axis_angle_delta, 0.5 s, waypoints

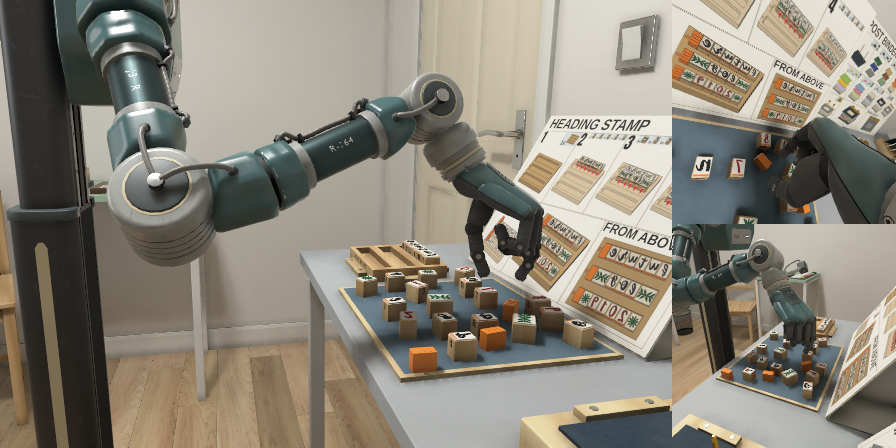R 526 -347 75, 0 2 -100, 90 -43 -1, 17, tips 15 24 124, 15 69 126, 6 44 74, -10 41 66, -21 39 60. Base. Camera 196 -936 263, 19 96 -20, 98 -19 0

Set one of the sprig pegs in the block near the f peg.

position: 0.2 -5.5 -1.3; rotation: -0.02 0.04 -1.00 3.9; thumb: 0.0 0.0 0.0; index: 0.0 0.0 0.0; middle: 0.0 0.0 0.0; ring: 0.0 0.0 0.0; little: 0.0 0.1 0.0
base: 0.0 0.0 0.0
